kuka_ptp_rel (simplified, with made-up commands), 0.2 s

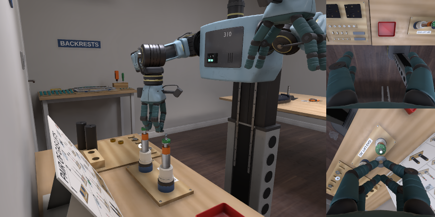R joints 74 7 -82 83 74 -94 34, 444 47 214, 0 0 -100, 76 65 0, 9, tips 19 -12 130, 19 13 130, -19 6 130, -19 -5 130. L joints -37 87 67 126 106 -115 127, 321 371 412, 0 0 -100, 0 -100 0, 112, tips 19 66 131, 19 -66 131, -19 -66 131, -19 66 131. Torso joints 775. Base. Camera 758 632 416, -50 -84 -21, -86 51 0

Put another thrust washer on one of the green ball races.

R: PTP_REL {A1 -0.07, A2 -0.95, A3 -0.31, A4 0.35, A5 -0.48, A6 -0.07, A7 1.36}
R: GRIP(0.0)
